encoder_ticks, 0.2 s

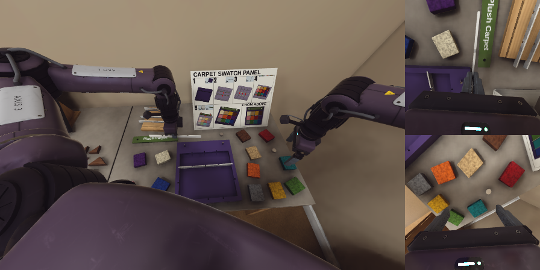R joints 116 37 -127 100 -66 17 -118, 500 -201 944, 0 0 -100, 100 -4 0, 110. L joints 106 61 -118 114 -76 1 74, 419 288 906, -1 3 -100, 92 38 1, 3. Torso joints 730. Base. Head 22 55. Camera 123 28 1431, 54 21 -82, 37 -93 0
3367,2467,608,3185,1295,2236,708,110,3257,2742,707,3347,1182,2055,2889,3,730,0,0,2048,2296,2669

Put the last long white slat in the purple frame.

3368,2467,608,3185,1294,2237,708,110,3266,2696,703,3430,1192,2055,3023,0,729,0,0,2048,2296,2669
